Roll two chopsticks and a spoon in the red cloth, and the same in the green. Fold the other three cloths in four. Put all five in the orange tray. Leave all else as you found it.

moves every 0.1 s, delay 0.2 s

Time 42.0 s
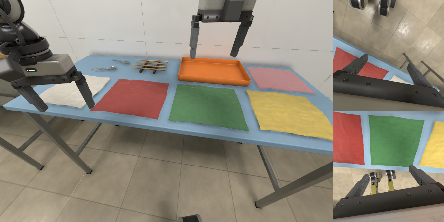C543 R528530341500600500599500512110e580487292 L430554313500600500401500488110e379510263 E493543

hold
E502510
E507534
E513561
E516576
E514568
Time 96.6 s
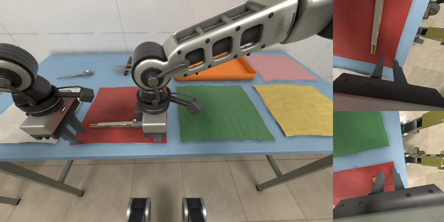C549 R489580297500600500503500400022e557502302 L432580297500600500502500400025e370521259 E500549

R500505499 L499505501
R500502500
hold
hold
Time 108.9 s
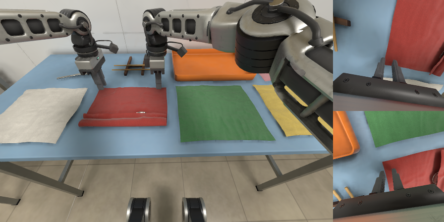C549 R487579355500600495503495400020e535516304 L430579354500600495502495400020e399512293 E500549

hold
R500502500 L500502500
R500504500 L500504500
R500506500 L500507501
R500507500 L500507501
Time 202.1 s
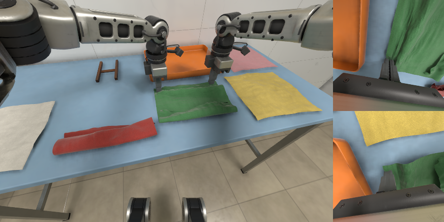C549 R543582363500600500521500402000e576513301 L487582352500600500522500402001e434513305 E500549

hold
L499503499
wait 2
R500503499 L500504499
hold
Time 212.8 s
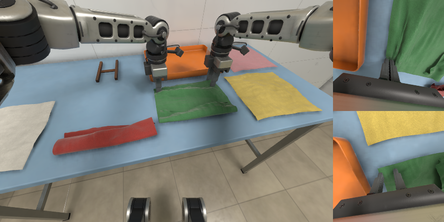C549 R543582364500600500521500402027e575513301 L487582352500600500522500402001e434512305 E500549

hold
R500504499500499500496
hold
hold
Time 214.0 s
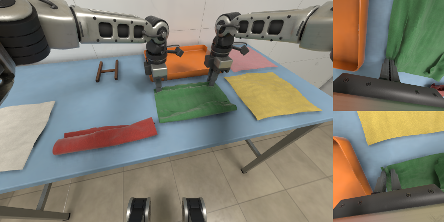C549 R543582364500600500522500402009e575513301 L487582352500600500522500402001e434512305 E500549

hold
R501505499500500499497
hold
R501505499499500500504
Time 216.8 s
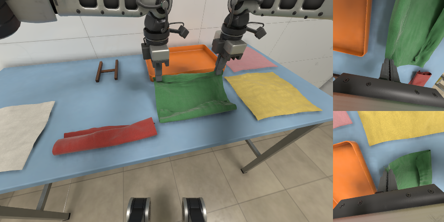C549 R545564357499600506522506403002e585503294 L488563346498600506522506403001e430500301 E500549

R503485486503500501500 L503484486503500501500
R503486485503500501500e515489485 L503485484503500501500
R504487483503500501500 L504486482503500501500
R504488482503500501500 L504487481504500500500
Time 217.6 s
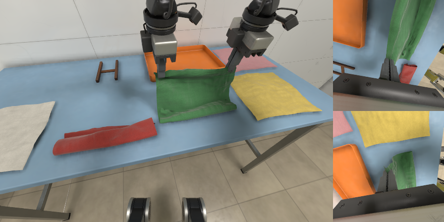C549 R547553344497599516521516404002e597497283 L491551332496599516521516404001e427491296 E500549

R505496480501500501500 L505495478501500501500
R504496479501500500500 L504496478
R504497479501500500500 L505497478501500500500
R504499480e511499485 L505499478501500500500
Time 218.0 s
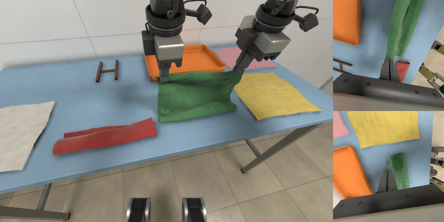C549 R550551334496598519521519404002e604496274 L494548322495598518521519404001e427485293 E500549

R505501480 L505501478
R505502479499500500500 L505502478499501500500
R505504479 L505504478498501500500
R504505480498500500500 L505506478498500500500
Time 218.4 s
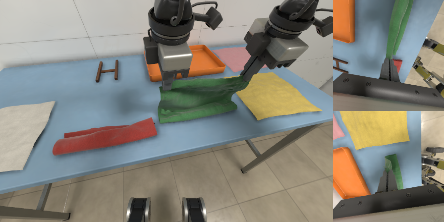C549 R552551325496598519521519404002e609497268 L496548312495598519521520404001e428482291 E500549

R504506481 L505507479498499499500
R504507481498500499500 L505507480498500499500
R504509482497500499500 L504509480497500499500
R504511483495500499500 L504512481496500499500
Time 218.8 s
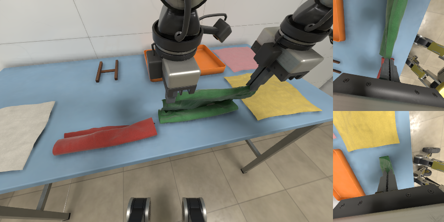C549 R553553318496598517521518404002e612499265 L498551304496599517521517404001e429482291 E500549

R504514484495500499500 L504515483495500499500
R504516484495500499500 L504517484495500499500e506504504
R503517486495500499500 L503518485495500499500
R502516489496500499500 L502517487496500499500
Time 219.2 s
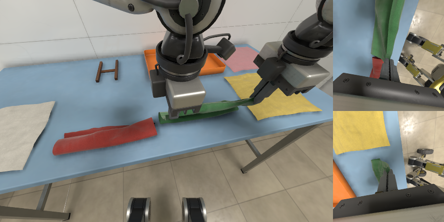C549 R555558311498599511522511403002e614502262 L499556296497599511521511403001e431483293 E500549

R502515491496500499500 L502517490496500499500
R502515492497500499500 L502517492497500499500
R502515493497500499500e501502500 L502516493497500500500
R501515494497500499500e499500502 L501516494497500500500
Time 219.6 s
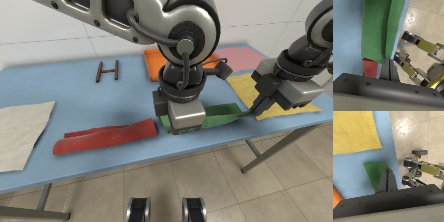C549 R556566306499600505522505402002e615505262 L500565291499600504521505402001e433487295 E500549

R501514496497500500500 L501516495497500499500
R501514496497500500500 L501515496497500499500
R501514497 L501514496
R500513497 L500514497
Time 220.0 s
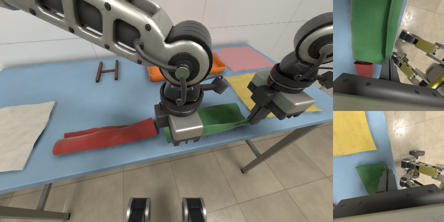C549 R556571304500600501522501402002e615506263 L501571289500600500521500402001e434490297 E500549

R500513498 L500514497
R501512498 L501513498
R501510499e501508501 L501510499
R500506500e500507502 L500507500
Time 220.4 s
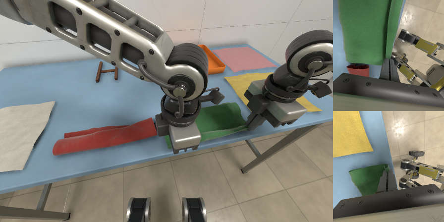C549 R557577303500600500522500402002e615508264 L501577287500600500521500402001e436493299 E500549

R500503500e501506501
hold
hold
hold
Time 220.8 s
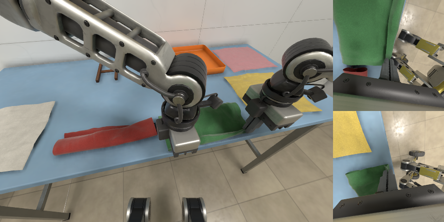C549 R557580302500600500522500402002e616510264 L501579287500600500521500402001e437494299 E500549

R500500499500500500510 L500500500500500500506
L500500499500500500511
R500499498 L500500498
R500499498500500500508 L501499498500500500507
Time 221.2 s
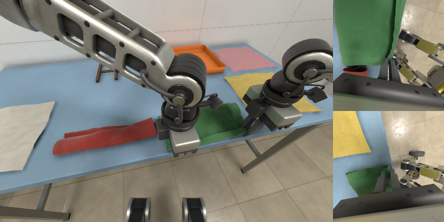C549 R557580302500600500522500402012e616511264 L501579287500600500521500402012e437494299 E500549

R501499498 L501498498
R501498499 L500498499
R500495500 L500495499
R500492500 L500492500
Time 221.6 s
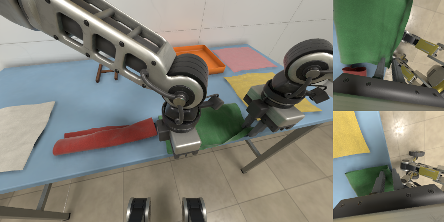C549 R557579301500600500522500402020e616511263 L502579286500600500521500402019e437494299 E500549

R500487500 L500487500
R500484500 L500484500
R500485500 L500485500
R500489500 L500489500
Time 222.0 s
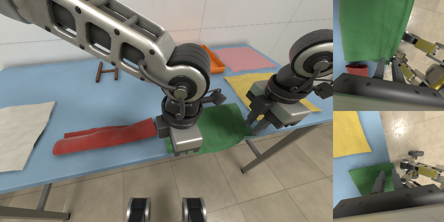C549 R557575301500600500522500402020e617510262 L502575286500600500521500402019e436492298 E500549

R500494500 L500494500
hold
hold
hold
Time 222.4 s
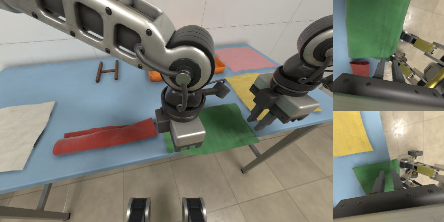C549 R557571301500600500522500402020e617509262 L502571286500600500521500402019e435490297 E500549

L500500500
hold
R498499501500500500505 L496498501
R494498503 L489496503
R489496505500500500508 L479492505e477495494
R485495507 L471490507e468495491
R483495509500500500509 L468489509e463497490
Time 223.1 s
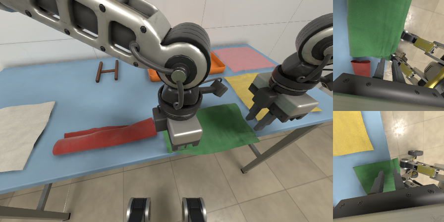C549 R556570302500600500522500402025e616508263 L499570287500600500521500402019e432490297 E500549

R481496510 L467490510e463500489
R480498510500500500508 L467491511
R480499510e482490519 L468492512
R479500511500500500505e482489518 L468493514500500500506
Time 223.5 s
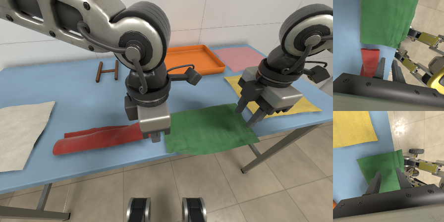C549 R549568306500600500522500402042e611504270 L486565290500600500521500402019e417489293 E500549

R479500511 L468494514
R477502512500500500505 L468495515500500500506
R476504512 L468496516500500501500
R475505512500500500504 L468497517500500501506
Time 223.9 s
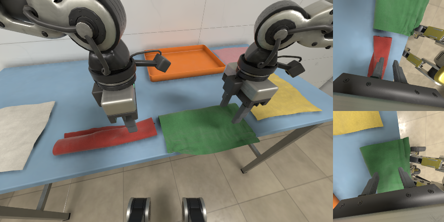C549 R540568310500600499521499402054e603500278 L473562296500600500521499402025e402491287 E500549

R475506513 L469497518
R477506512 L473498517
R482505509 L480499513e488504490
R489503505 L488500508e494501494
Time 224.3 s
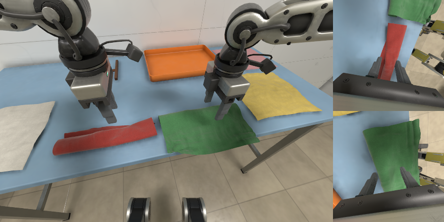C549 R528571316501600499522499402063e591500289 L457560304500600499521500402037e389497279 E500549

hold
R499500501501500501503 L499500501500500500503
R500500500 L500500500
R501500500500500500500
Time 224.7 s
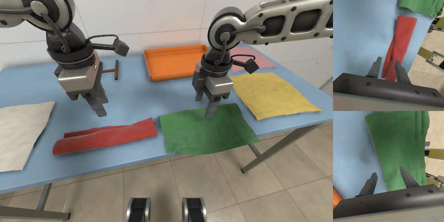C549 R524572318501600499522499402063e588500291 L453560307500600499521500402037e388497277 E500549

hold
R500500500
hold
hold
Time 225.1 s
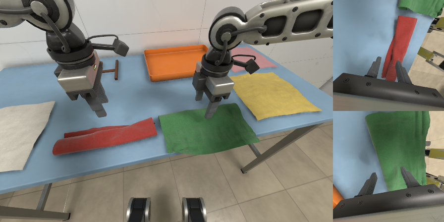C549 R524572318500600500522500402066e588500291 L453560307500600499521499402040e388497277 E500549

hold
R500505500
R500509500
R500513500
R500514500
R500514500
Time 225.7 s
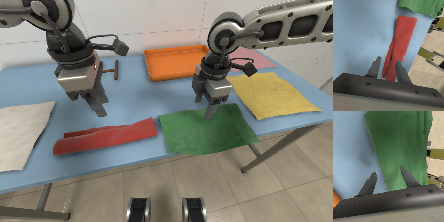C549 R524574318500600500522500402066e588501291 L453560307500600499521499402040e388497277 E500549

R501512500e498502502
R500510500
R500508501
R500506500
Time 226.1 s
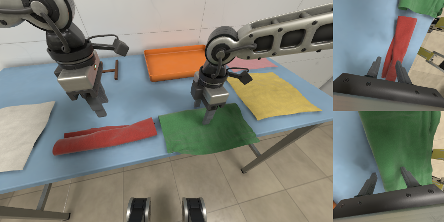C549 R524580318500600500521500402066e588503292 L453560307500600499521499402040e388497277 E500549

R500503500
hold
hold
hold
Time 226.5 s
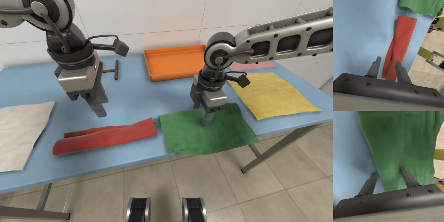C549 R524582318500600500522500402066e587504293 L453560307500600499521499402040e388497277 E500549

R500500500
R500500500500500500497
hold
R500500500500500500497
hold
R500500501500500500497
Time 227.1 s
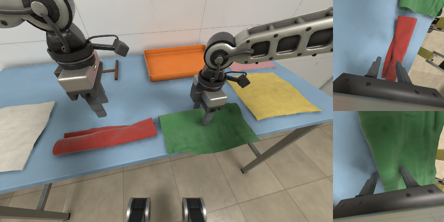C549 R524582318500600500522500402061e587504293 L453560307500600499521499402040e388497277 E500549

hold
R500500500500500500497
hold
R500500500500500500497
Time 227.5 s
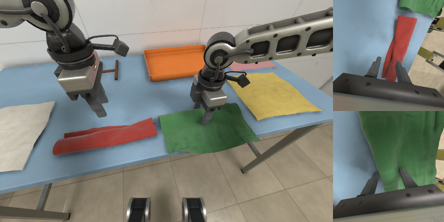C549 R524582318500600500522500402055e587504293 L453560307500600499521499402040e388497277 E500549

R500500501
R500500501500500500497
hold
R499500500500500500497
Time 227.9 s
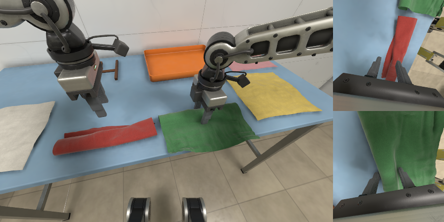C549 R524582319500600500522500402049e587504293 L453560307500600499521499402040e388497277 E500549

hold
R500500500500500500497
hold
R500500501500500500497
